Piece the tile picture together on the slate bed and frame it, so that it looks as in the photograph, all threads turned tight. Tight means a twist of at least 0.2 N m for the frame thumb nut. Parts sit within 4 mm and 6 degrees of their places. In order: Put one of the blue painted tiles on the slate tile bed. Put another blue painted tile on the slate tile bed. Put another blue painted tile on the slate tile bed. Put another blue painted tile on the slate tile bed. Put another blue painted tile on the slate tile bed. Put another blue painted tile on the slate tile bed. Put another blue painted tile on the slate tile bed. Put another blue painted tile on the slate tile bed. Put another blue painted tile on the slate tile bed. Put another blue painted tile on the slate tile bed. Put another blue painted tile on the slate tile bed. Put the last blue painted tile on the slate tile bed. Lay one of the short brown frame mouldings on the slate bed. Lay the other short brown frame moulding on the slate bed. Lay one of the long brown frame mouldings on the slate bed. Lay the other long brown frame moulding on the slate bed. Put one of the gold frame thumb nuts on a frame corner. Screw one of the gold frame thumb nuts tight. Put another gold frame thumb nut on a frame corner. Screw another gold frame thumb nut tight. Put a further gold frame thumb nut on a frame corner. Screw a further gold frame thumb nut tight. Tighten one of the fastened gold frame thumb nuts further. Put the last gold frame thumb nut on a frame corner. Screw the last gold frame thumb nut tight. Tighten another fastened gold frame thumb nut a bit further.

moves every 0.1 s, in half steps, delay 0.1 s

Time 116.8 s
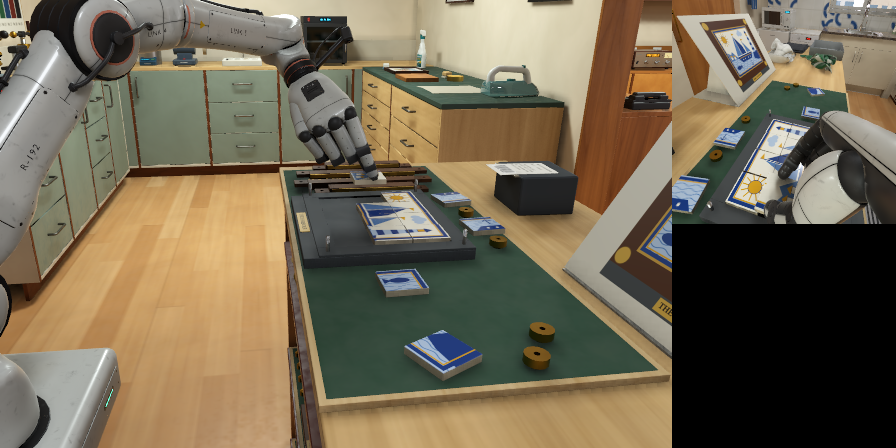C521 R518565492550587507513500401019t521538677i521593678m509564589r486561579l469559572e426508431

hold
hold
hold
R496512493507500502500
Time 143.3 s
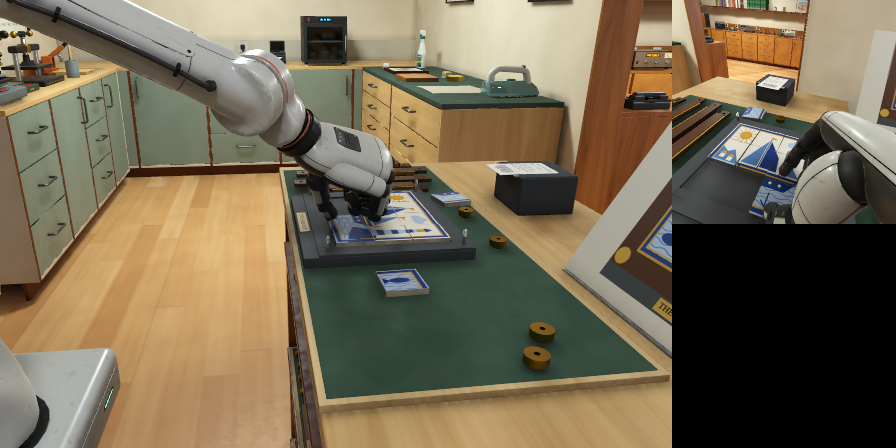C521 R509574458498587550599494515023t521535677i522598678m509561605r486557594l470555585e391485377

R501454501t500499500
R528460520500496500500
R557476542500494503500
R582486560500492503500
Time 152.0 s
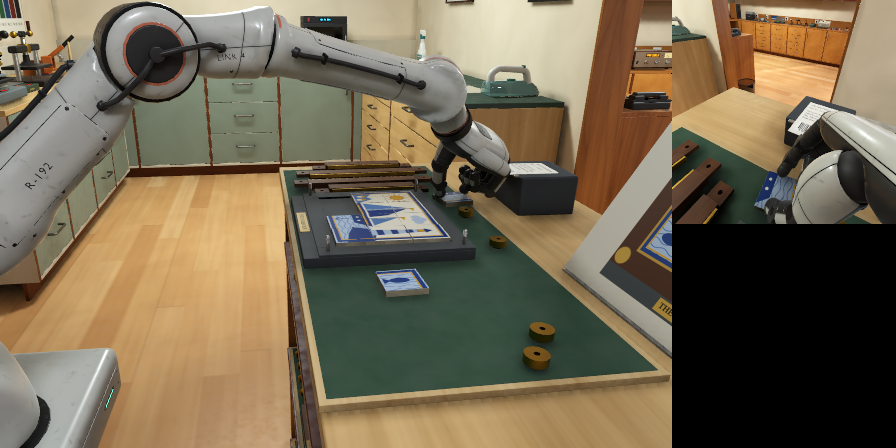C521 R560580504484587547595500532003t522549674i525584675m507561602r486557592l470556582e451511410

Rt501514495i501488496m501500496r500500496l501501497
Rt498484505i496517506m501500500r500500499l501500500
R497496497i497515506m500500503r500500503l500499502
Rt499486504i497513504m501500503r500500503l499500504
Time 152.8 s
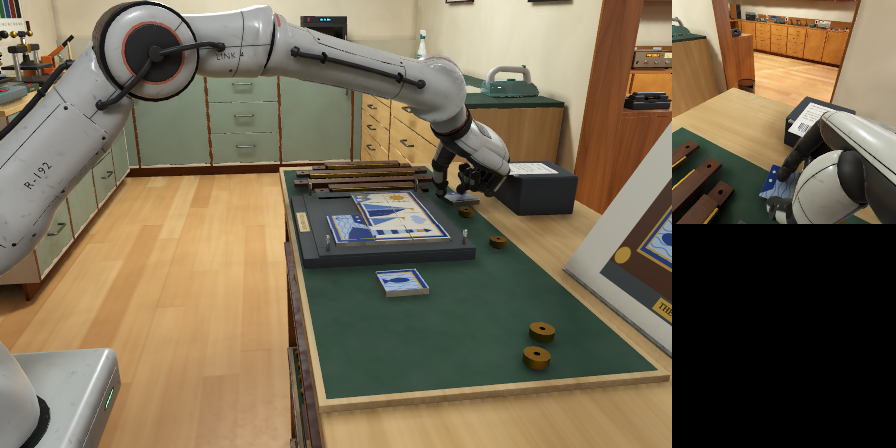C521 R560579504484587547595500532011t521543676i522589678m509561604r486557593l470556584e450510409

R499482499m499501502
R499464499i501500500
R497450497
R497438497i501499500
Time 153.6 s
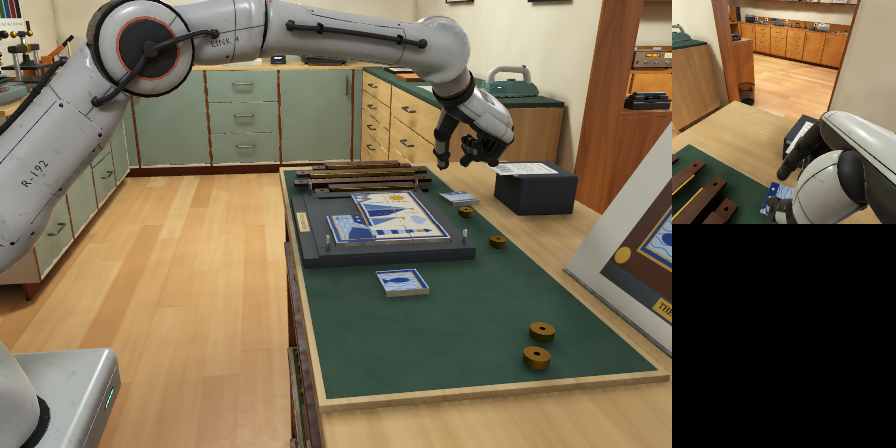C521 R560565504485587547595500531012t521543676i523590678m508562606r486557594l469555584e449509409

hold
Ri501500500m499500500
R499498496t500498500i501502500
R503498486t500492500i500508500
R509500472i500508500
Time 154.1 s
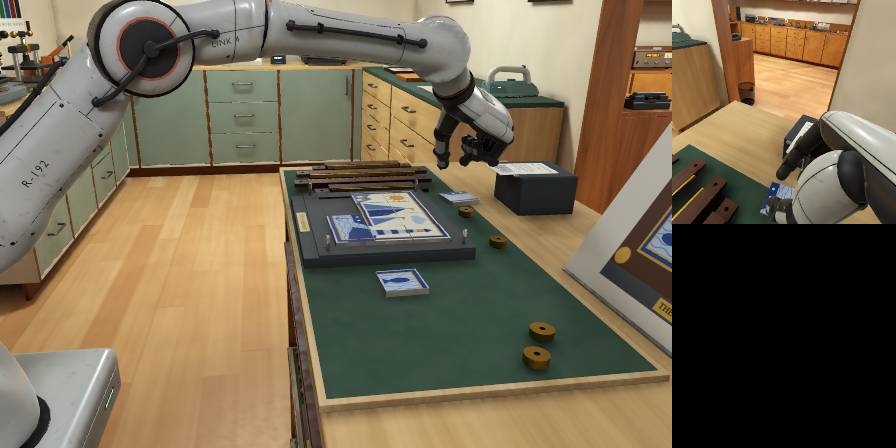C521 R560566504484587547595500531013t521542676i524590678m507562606r486557594l469555584e449509409

R512510469i501506500m499500500
R509522478
R503520489i500501500
hold
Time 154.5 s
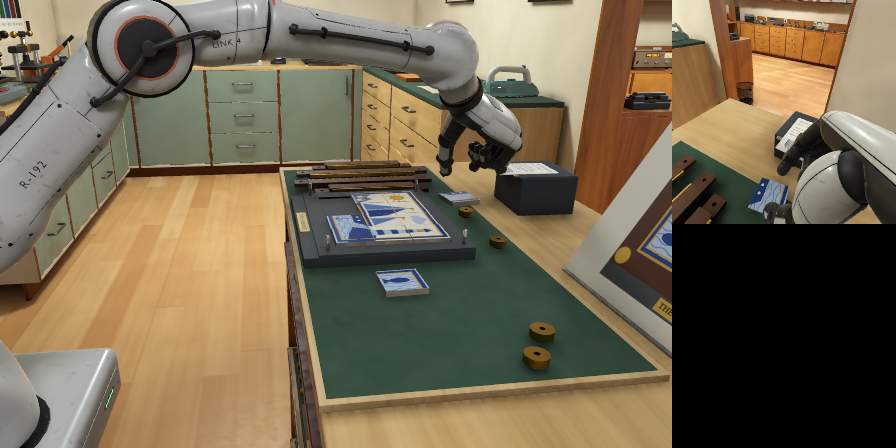C521 R562568499484587548595500531023t521535676i525598678m506562606r486557594l469555584e450509407

R497498497
hold
R499498499
R506496500500504500500
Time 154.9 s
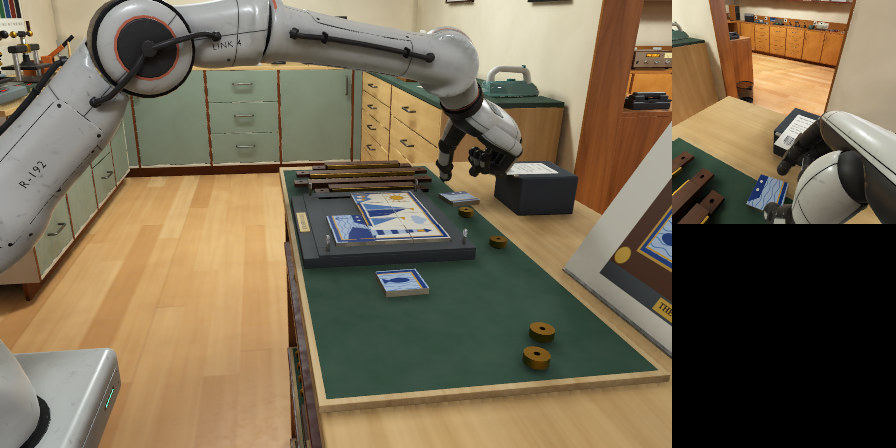C521 R562570499484587548595500531024t521535676i525598678m506562606r486557594l469555584e450509407

R516496502500508500500
R516498502
hold
Rm499500500
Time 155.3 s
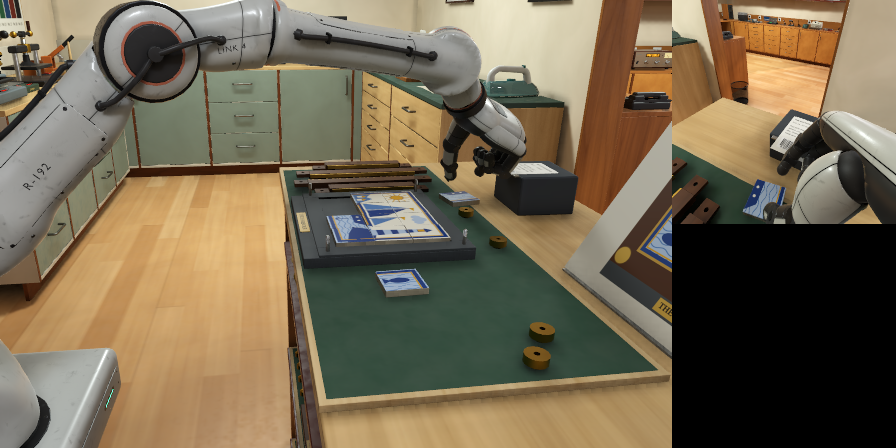C521 R565570499486587548596500528024t521535676i525598678m506562606r486557594l469555584e452511408

hold
hold
R494508506
R491524514i500501500
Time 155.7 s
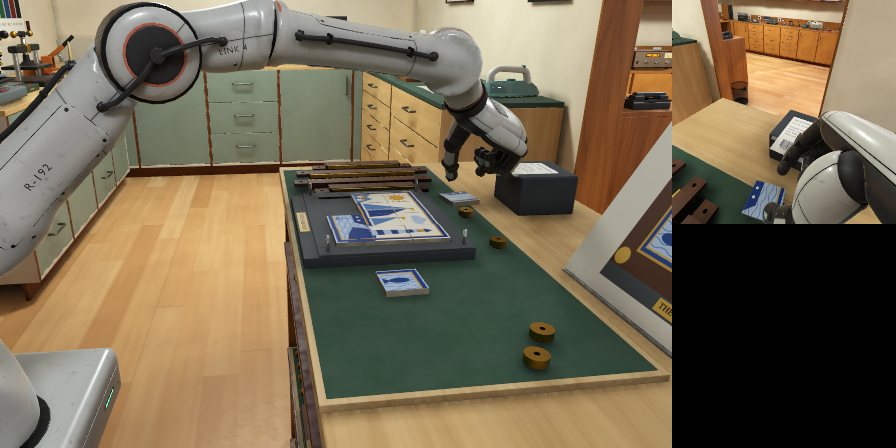C521 R565570499486587548596500528024t521535676i526598678m505562606r486557594l469555584e452511408

R491536520m499500500
R491534520
R491526514
R494526508
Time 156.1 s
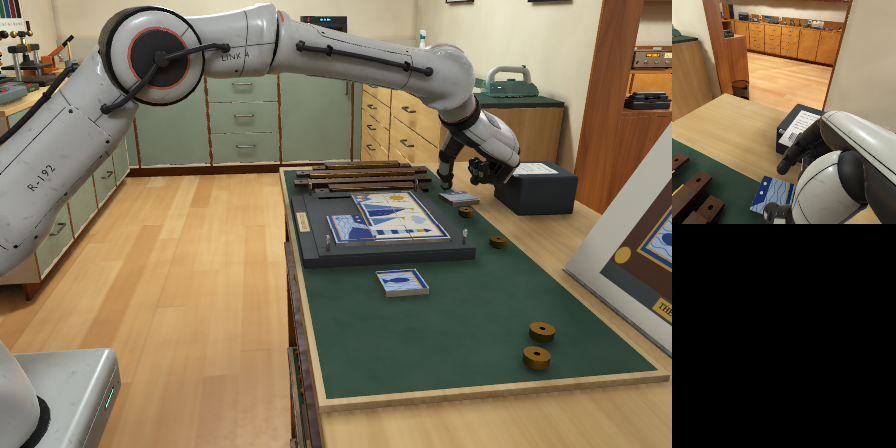C521 R564575503486587548596499528024t521535676i526599678m505562605r486557594l469555584e452512410

R498518504i500499500
hold
Rt500503500
Rt500504500i500495500m499501501
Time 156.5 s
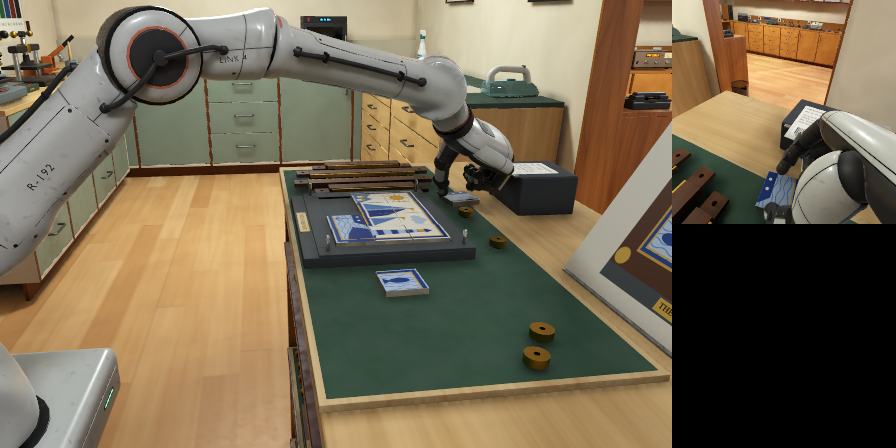C521 R563579505487587548596499528023t521535676i527598678m504561604r486557594l469555584e451512410

Rt500504500i500492500
Rt500504500
Rt500503500i500498499
Rt500503500i500498499
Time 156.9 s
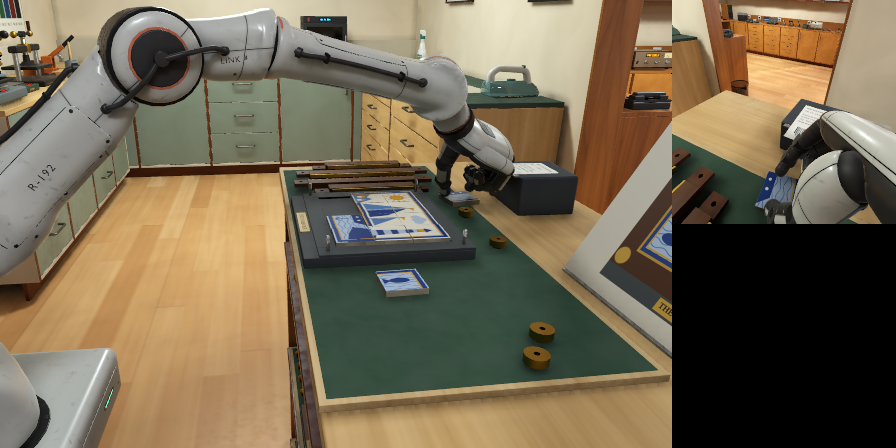C521 R563579505487587548596499528016t521540676i528594679m503560604r486557594l469555584e451512411

Rt500502500i500499500m499501502
Rt500502500i500501500
Ri499500500
Rt500499500i499500500
hold
Rm499501501
Ri500499500
hold
Ri500503500m499501501
Rt500505499i500499499m499501500r500501499
Rt500500501i500504500m499501501
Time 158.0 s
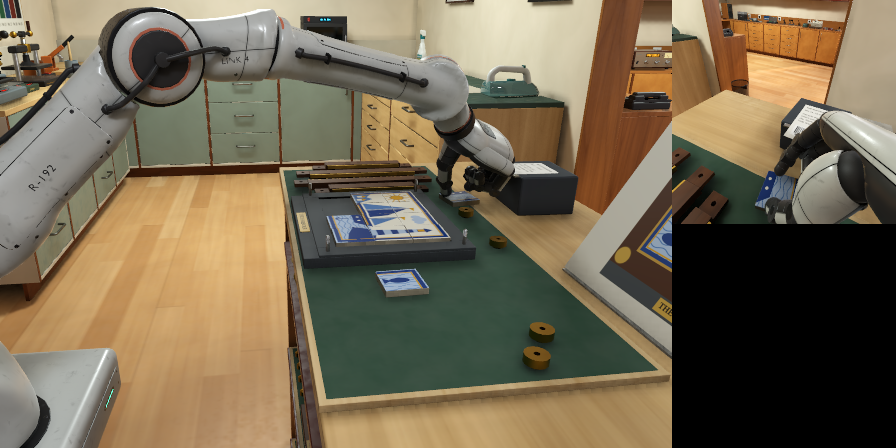C521 R563579505486587548596500528014t521542676i530595678m502561604r486557594l469555584e452512411

Rt500501500i500498500
Rt500501500i500503500r499500500
Rt501513496i501491497m500501498r499500497l501500498
Rt502523493i502481494m500500496r499500496l501501496
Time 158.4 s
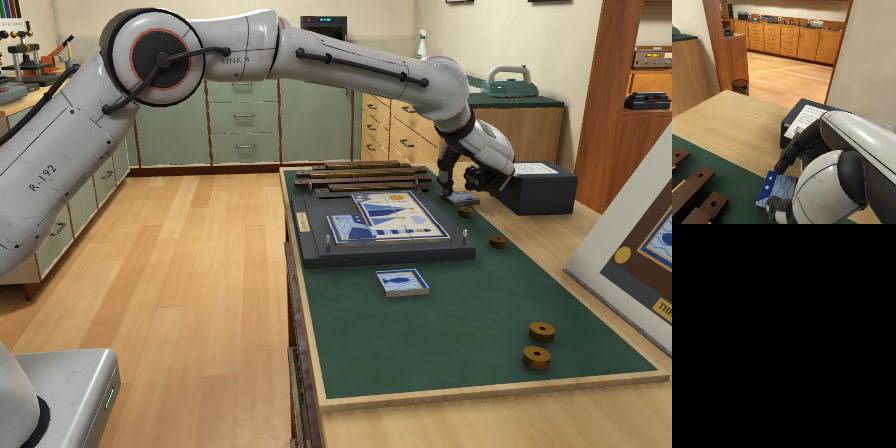C521 R563579505486587548596500528010t522546676i531594677m502561603r485557593l470555584e452512410

Rt502524492i502479494m500499495r500500496
Rt501513495i501488496m500499495r500500496l501501496
Rt498480506i496520505m500500499r500500499l501500500
Ri495516505m499501507r500500505l500499505
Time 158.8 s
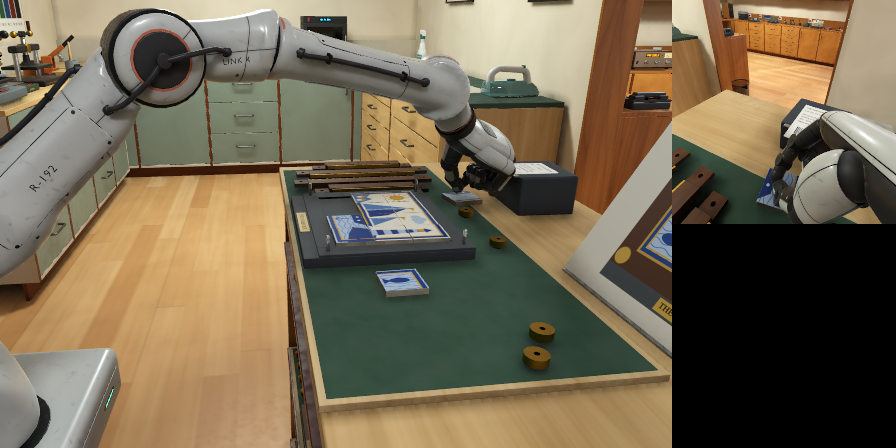C521 R563579505486587548596500528000t523561671i533582674m502561598r485557588l470557579e452512411

Ri495509504
Rt500501500i498501500m500501504r500500503l500499503
Rt502515495i500489496m500501498r500501497l501501497
Rt503525492i502478493m500500496r500500496
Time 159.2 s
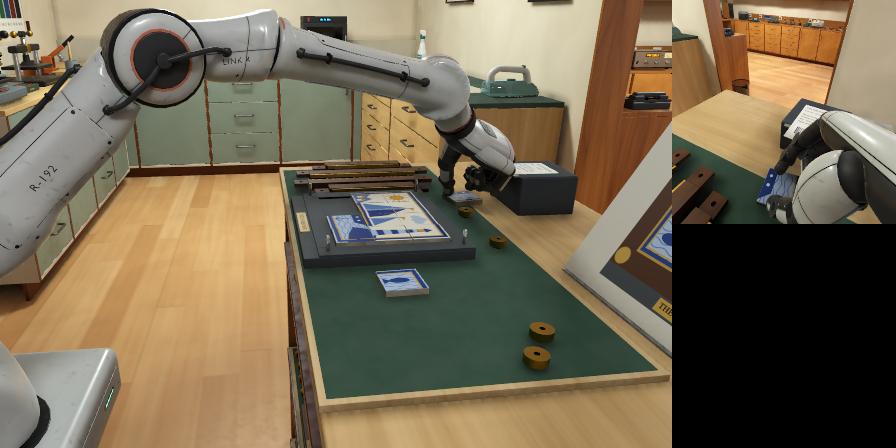C521 R563579505486587548596500528009t521547676i530595678m502560603r485557593l469555584e452512411

Rt502521492i502479493m500499495r500500496l502501496
R499498499t501512496i500488496m500499495r500500496l501501496
Rt500502500i499499500m500500495r500501496
Rt498478506i495520505m500500499r500500499l500499500
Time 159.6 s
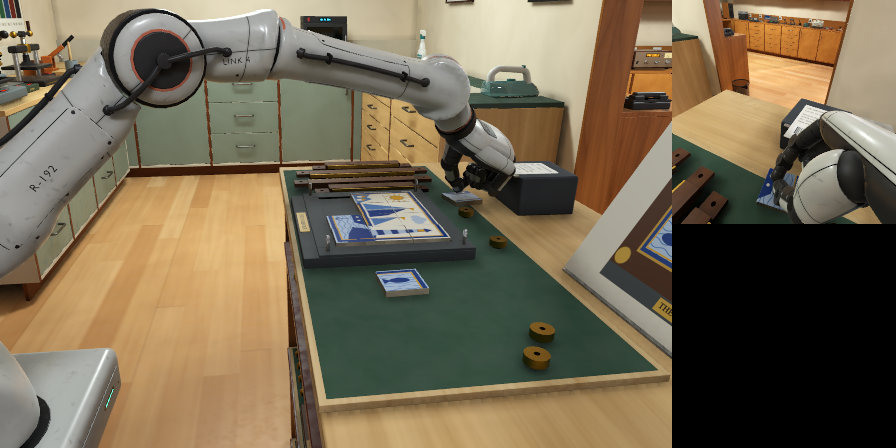C521 R563579505486587548596500528000t523565670i532579673m502560597r485558588l470557579e452512411

Rt498478506i496515505m499502509r500499507l500498506
Ri496510503
Ri498497501
Rt501506499i498498499m500502502r500501500
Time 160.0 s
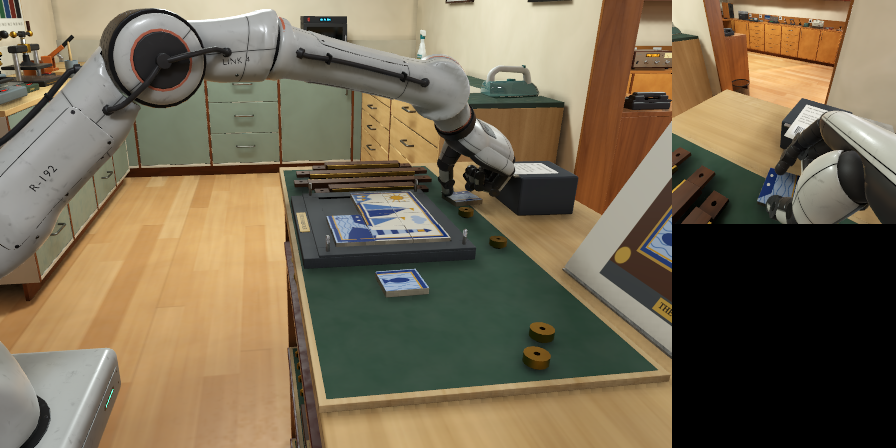C521 R563579505486587548596500528013t521544676i529597678m501560602r485557593l469555584e452512411

Rt502517496i500487496m500502498r500501496l501501497
Rt503526491i502476492m500500496r500500496l501501496
Rm500499495r500500496l502501496
Rm500500495r499501496l501501496
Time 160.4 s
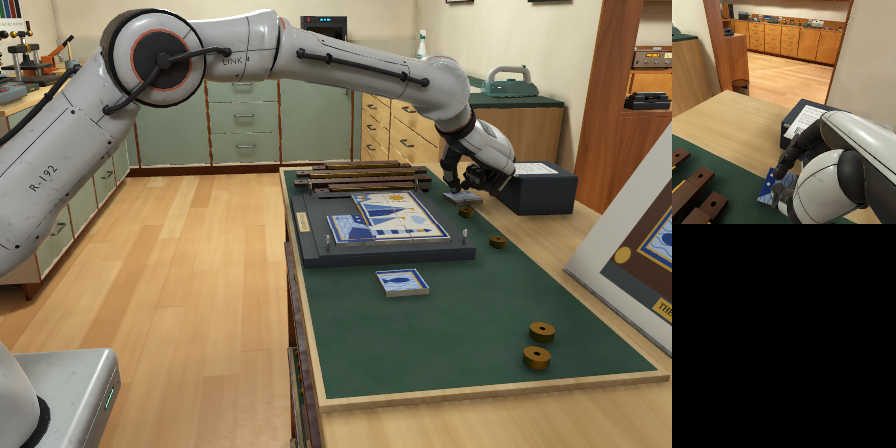C521 R563579505486587548596500528000t523565670i531580673m501560599r485557589l470556580e452512411

Rt500501500i499499500m500500495r499501496
Rt499494503i497506502m500500495r500501496l500501497
Rt498478507i495519505m500500499r500500499l501500500
Rt498479506i496512504m499502512r500499509l501498508
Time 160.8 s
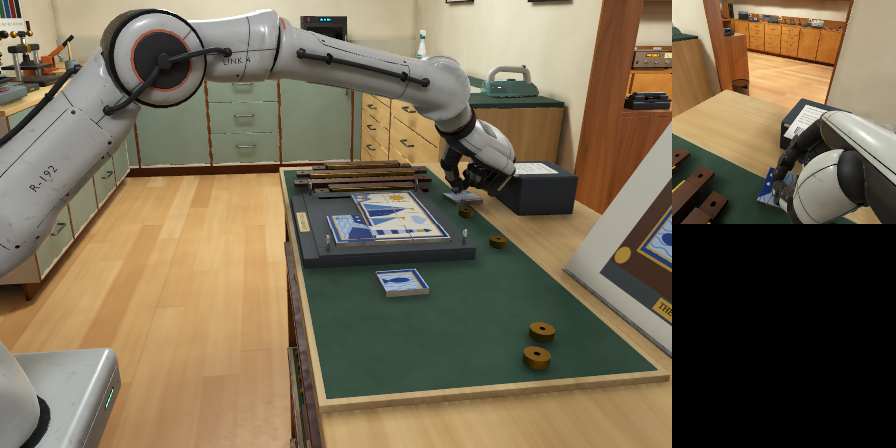C521 R563579505486587548596500528000t523561672i529584675m502560593r485558585l469558577e452512411

Rt499486503i497507502r500499509l501498508
hold
Rm500502505
Ri498493500
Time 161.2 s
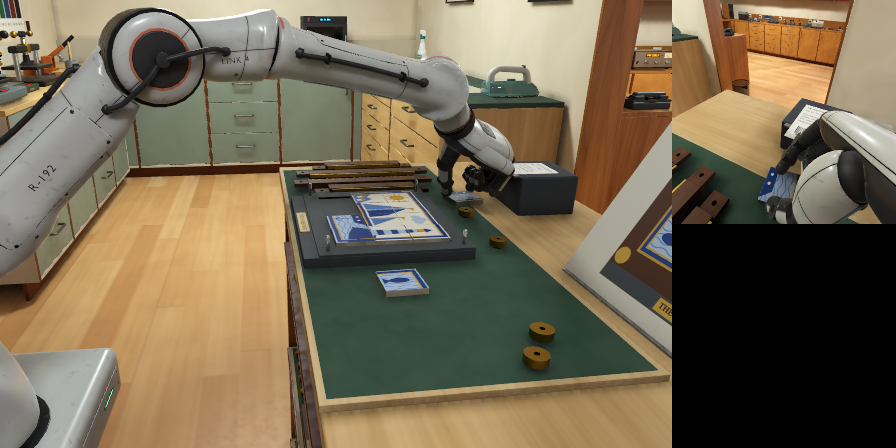C521 R563579505486587548596500528014t521543676i528598679m501559602r485557594l469556585e452512411

Rt500508498i499495498m500502502r499500499l501500499
Rt502518495i501485495m500502499r499500496l501500496
R500496497t503527492i503475492m500501497
R500496497t502520493m501500496r500500496l502501496
R499494499i500488496m501500495r500501496l501501496
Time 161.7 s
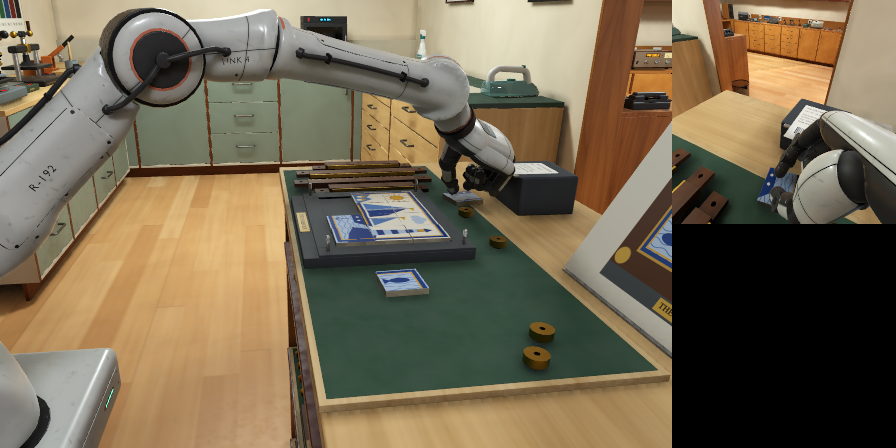C521 R563579505486587548596500528000t523564671i531580673m501560599r484557590l469556581e452512411

R499492499t500502499i498497499m500500495r500501496
R497490497t499494502i497504502m500500495r500501496l501501497
R497484497t498478506i496519505m500500499r500500499l501500500
R499468499i497513504m499502512r500500508l501498507
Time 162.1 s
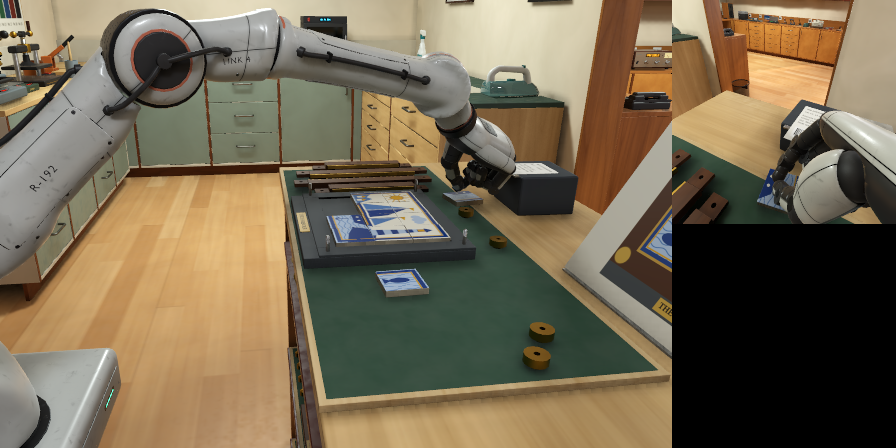C521 R563578505486587548596500528000t522563671i529581674m502560594r484557586l469557577e452512410

R499452499i497507502
R497440497i498500500
R497444497i498494500
R499466499t501506499i499496499m500503503
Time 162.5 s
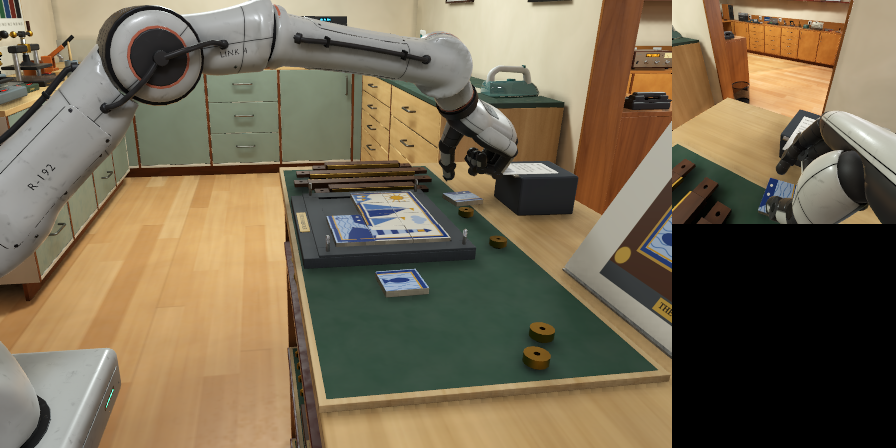C521 R563569505486587548596500528015t521543676i527599679m501559602r485557593l469555584e451511410

R499490499t502517496i501485496m500502499r499501496l501501497
Rt503526492i502475492m500501497r499500496l502501496
Rt502522492i502476492m500500496r499500496
Rt501512495i500486495m500500495r500501496l501501496
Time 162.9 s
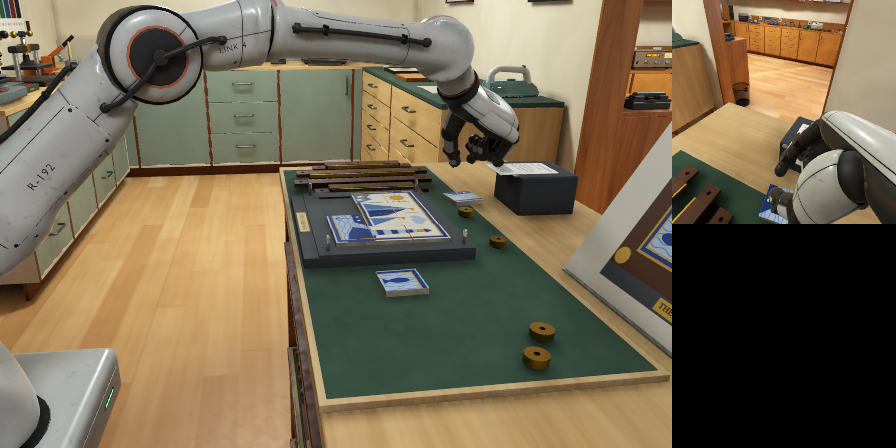C521 R563566505486587548596500528000t523559672i529587675m501560599r484557591l469556582e451511410

Rt500502499i499497499m500500495r500501496
Rt499494502i498504502m500500495r500501496l501501497
Rt499487504i497510503m500500495r500501496l501501497
Rt499483505i497514504m500500495r500501496l500501497
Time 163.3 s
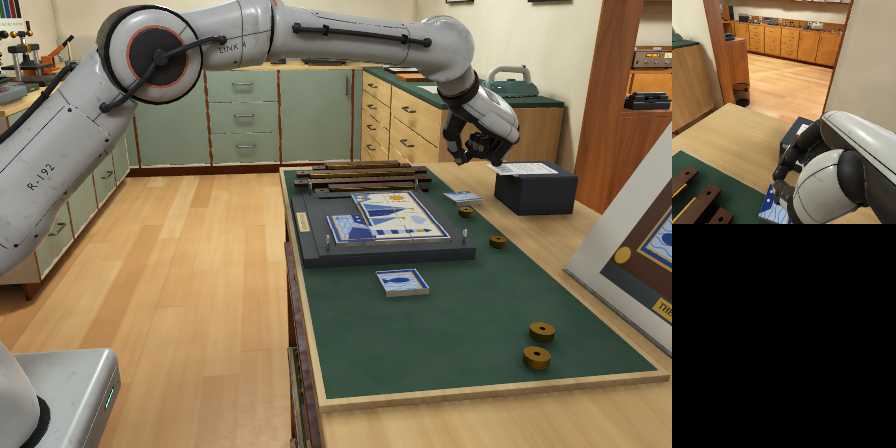C521 R563565505486587548596500528000t523564670i529582674m501560594r484558586l469558578e451511410

Rt500495502i498503501m500502499r500501496l500501497
Rt501509497i500489497m500503500r499502497
Rt501516495i500483495m500503500l501500498
Rt501511496m500502499r500502498
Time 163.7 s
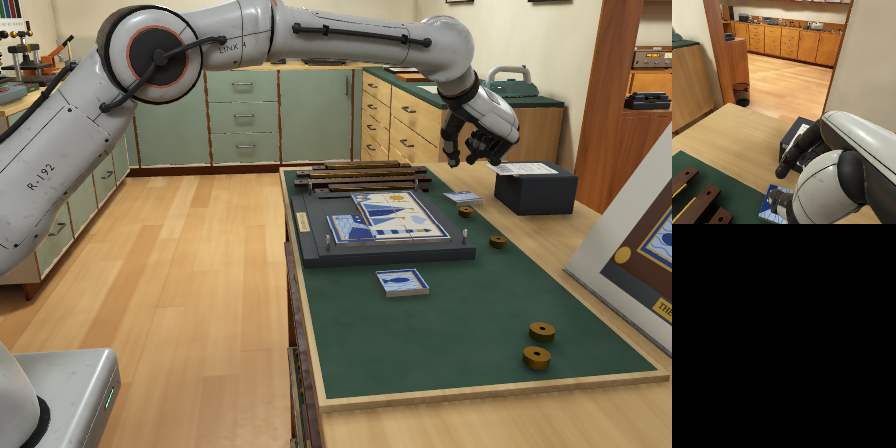C521 R563565505486587548596500528000t522555674i527588676m502562591r484559581l468559574e451511410

R499488499t500503499i499496499l501500499
R499474499t500497501i499501500m500502498r500502497l500501498
R497474497t499490504i498508503m500501497r500501497l500501497
R497486497t499481505i497511504m499498517r501496515l502496513
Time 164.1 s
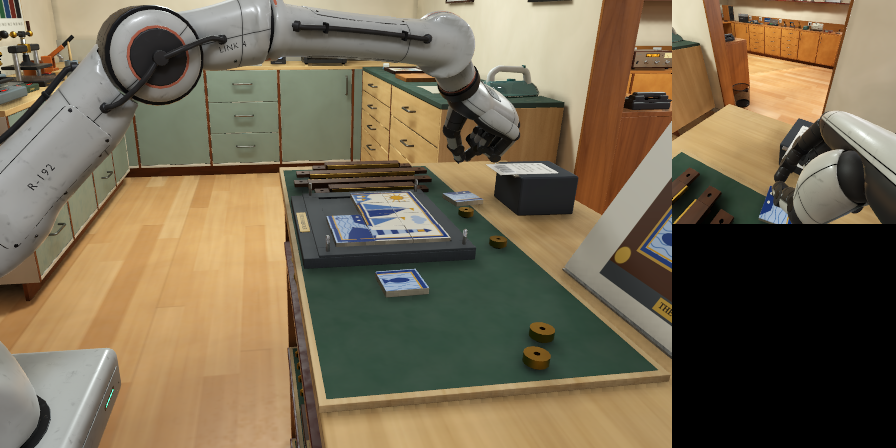C521 R564562505486587548596500528000t523561672i526582674m502564588r484561579l467560572e451511410

Rt499484504
Ri498502501l501498511
Ri498496500m500503507
R499496496i498495499
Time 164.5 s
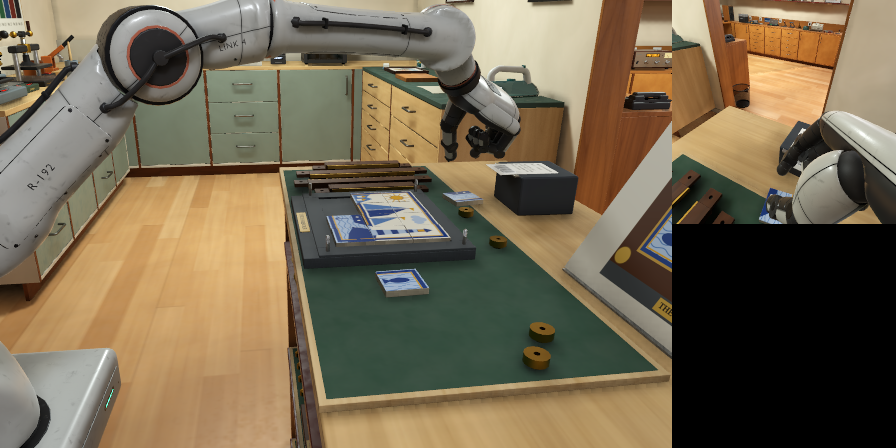C521 R563562505486587548596500528013t521544676i525599679m501558601r485557593l469555584e451511410

Rl501500500
R499496496 B500501500
R499498493i499495499 B500502500
R499498493i499496499l501500500 B500503500
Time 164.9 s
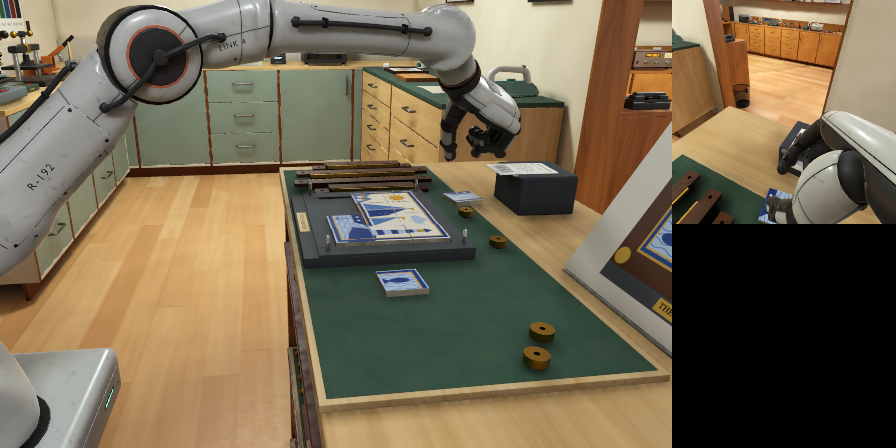C521 R564562505486587548596500528014t521543676i526600679m501558601r485557594l469556585e451511410

R499498493i499491499r499500500 B500504500
R500496492t500504499i499496499m500503503r499500499l501500499 B500504500
R500496489t501513496i500486496m500503500r500500496l501500497 B500504500
R500496486t502523493i502476493m500501498l501501496 B500505500
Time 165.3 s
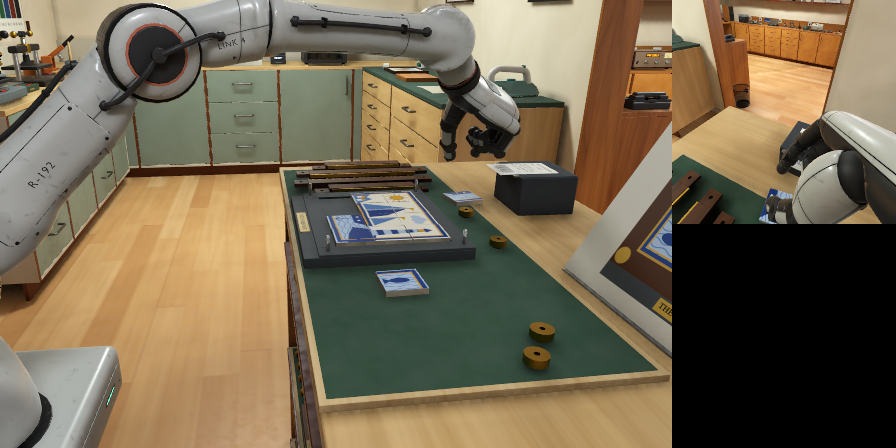C521 R563562505486587548596500528014t521544676i526600679m501559602r484557594l469556585e451511411

R500498486t502522493i502475493m500500496r500500496l501501496 B500506500
R500498486t501513495m500500496r500501496l501501496 B500506500
R500498483t501507498i501491497m500500496r500501496l501501497 B500506500
R500496483t500499501i499498500m500500495r500501496l501501497 B500507500
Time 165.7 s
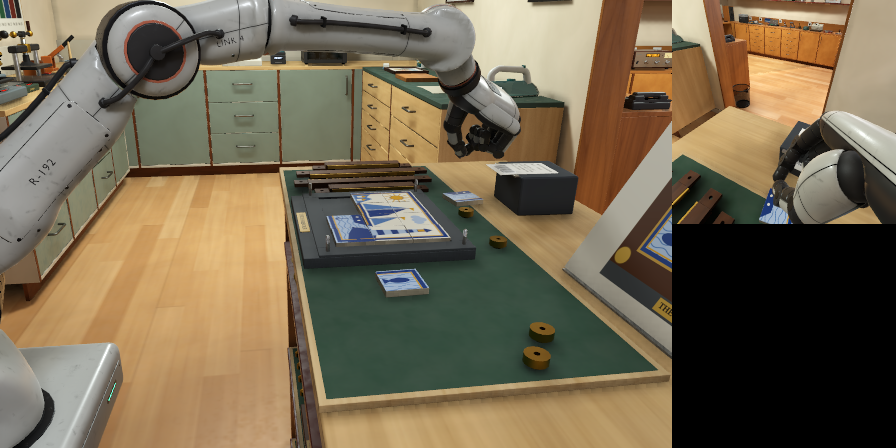C521 R564562505486587548596500528000t523564670i529580673m501559597r485557589l470557580e450510412

R500496483t499492503i497505502m500500495r499501496l500501497 B500508500
R500498483t498485504i496511503m500500495r499501496l500501497 B499509500
R500498480t499481505i499510504m498502508r500499507l501498507 B499509500
R502498479m498502511l501497508 B500510500
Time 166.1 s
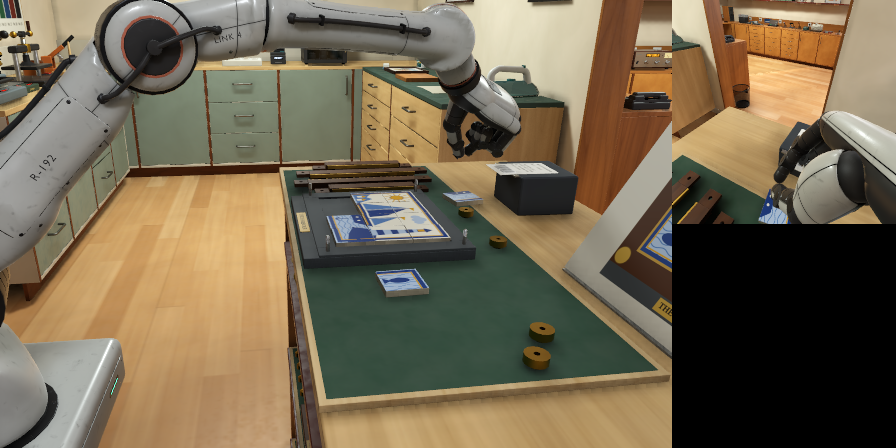C521 R563562505486587548596500528000t522553674i526588676m502559591r484558584l469559575e449509414

R502498479i500501502 B500510500
R500498477m500502506r500500503 B500510500
R500496477m500501504r499500502l501500502 B500511500
R503496475m500502505 B500512500
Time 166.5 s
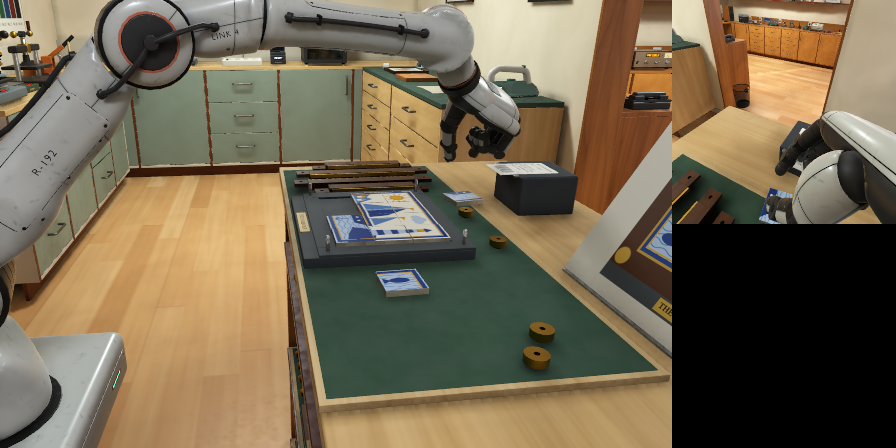C521 R563562505486587548596500528014t522543677i528597680m500559600r484557593l469556584e448507417

R503498475m500501503 B500512500
R502498473m500502504 B500512500
R501498472i499494499m500502503 B500513500
R502498473m500503504r499500500 B500513500
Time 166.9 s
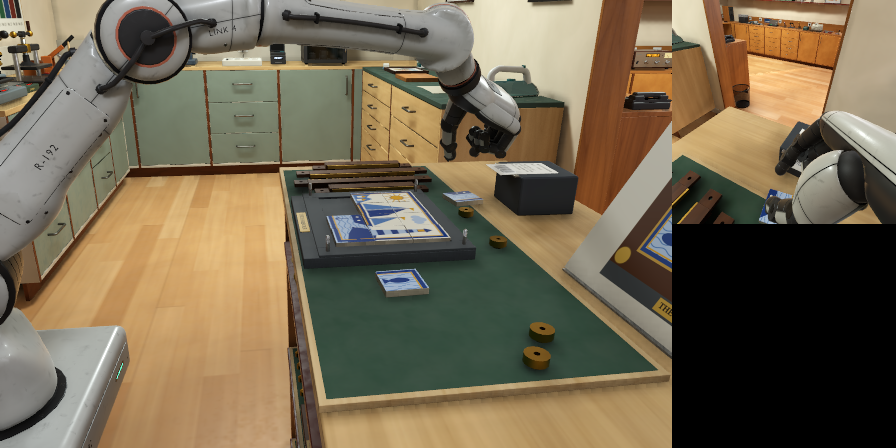C521 R564562505486587548596500528013t522543677i528597680m500558601r483557594l469556585e446506420

R503496472m500502503 B500514500
R504496469m500503504 B499514500
R502498470m500502503 B499515500
R502498470 B500515500
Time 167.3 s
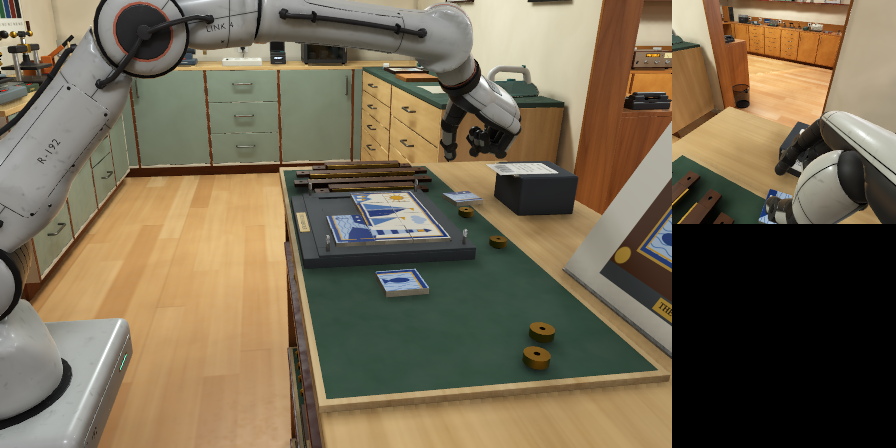C521 R564562505486587548596500528013t522543677i528597680m500558601r483557594l469556585e445505423

R504498469 B500515500
R504498466i499495499 B500515500
R502496468 B500516500
R504498466 B500516500
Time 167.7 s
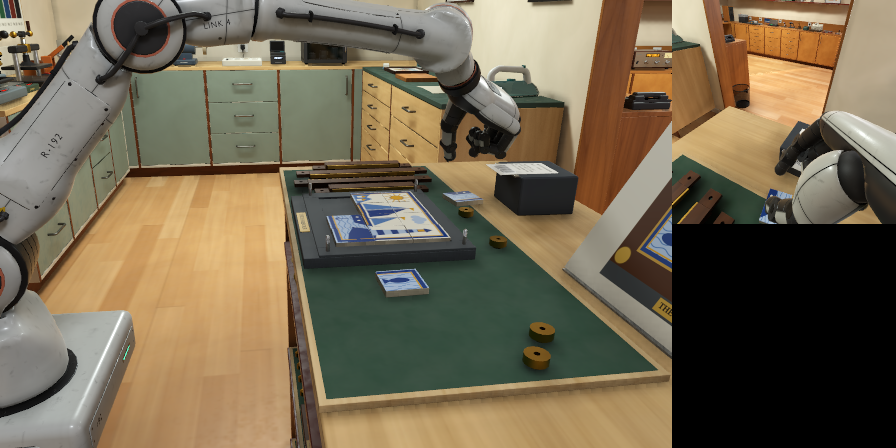C521 R563562505486587548596500528013t522543677i529596680m500558601r483557594l469556585e444504427

R502498468 B500516500
R504498466 B500516500
R504498466i500495499 B499517500
R505498465 B499517500
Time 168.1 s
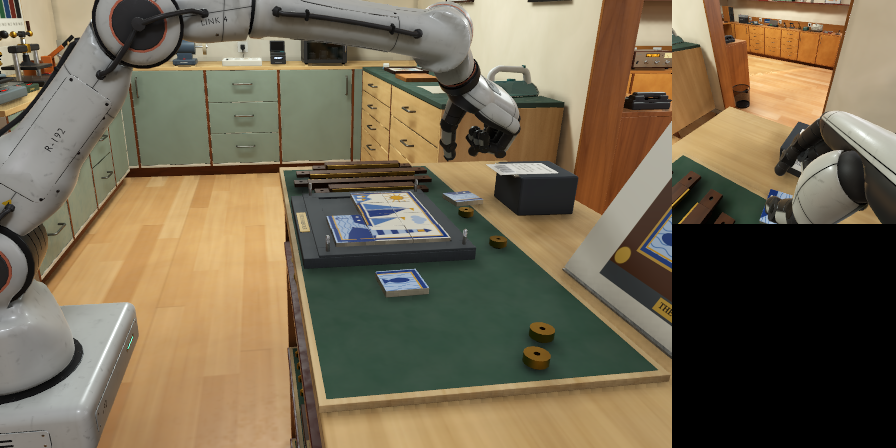C521 R563561505486587548596500528013t522543677i529596679m500558601r483557594l469556585e443504431

R504496466 B500517500
R504498463m500502503 B500517500
R502500465 B500517500
R502496465 B500518500
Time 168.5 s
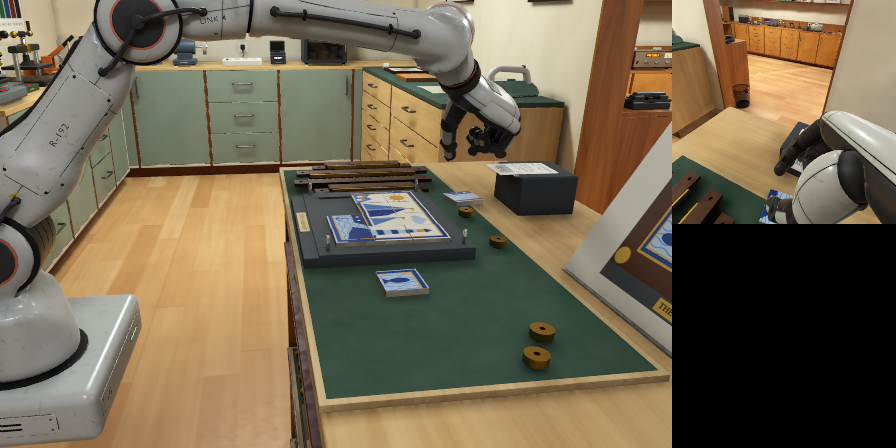C521 R564562505486586548596500528012t522543677i530595679m499558601r483557594l469556585e442503436

R505496465 B500518500
R504498466 B499518500
R504498463 B499518500
R504498463 B500517500
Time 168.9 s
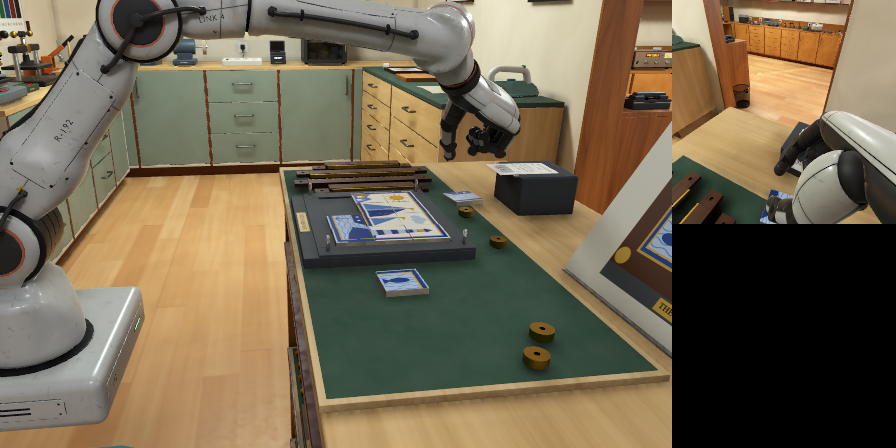C521 R563562506486586548596500528013t522543677i530595679m499558601r483557594l469556585e440503442

R504498463 B500517500
R504500466 B500518500
R504498466m501502502 B500518500
R504498466m501502503 B500517500
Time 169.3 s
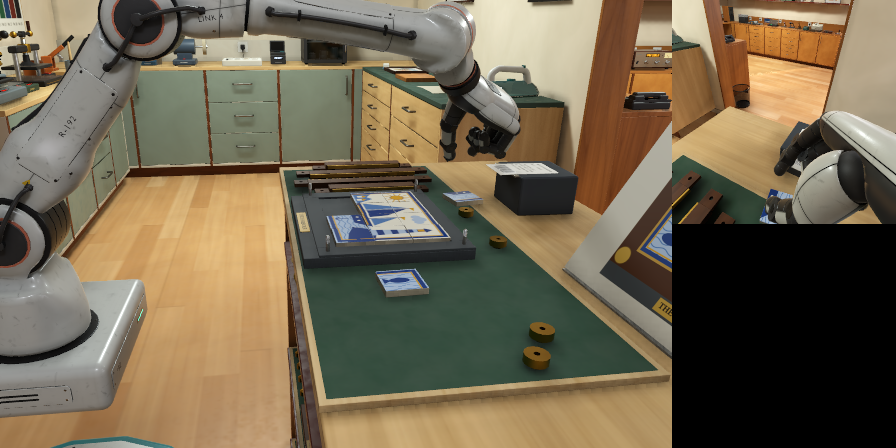C521 R563562506486586548596500528013t522543677i530595679m499558601r483557594l469556585e440502446

R504498463m501502502r499500499 B499517500
R502498465m500502503 B499518500
R504498466 B500517500
R504498466 B500517500
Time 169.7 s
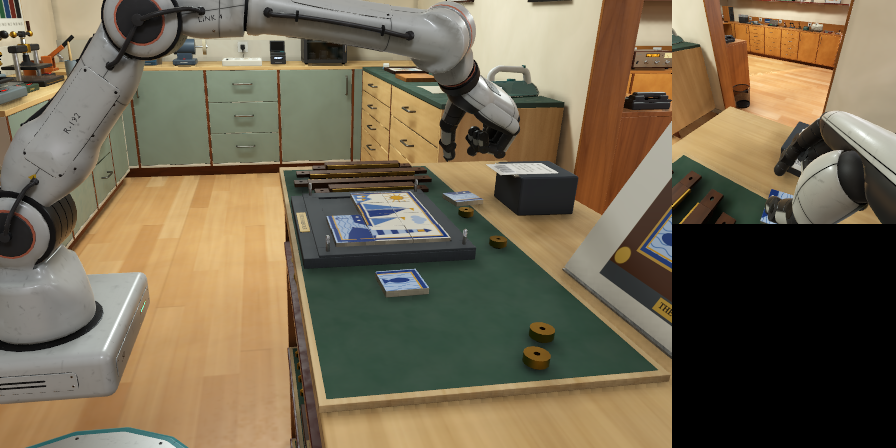C521 R563562506486586548596500528013t522543677i530595679m500559601r482557594l468556585e439503452

R505498465 B500517500
R504496466 B500517500
R502498468 B500516500
R502500468m500502503 B499516500
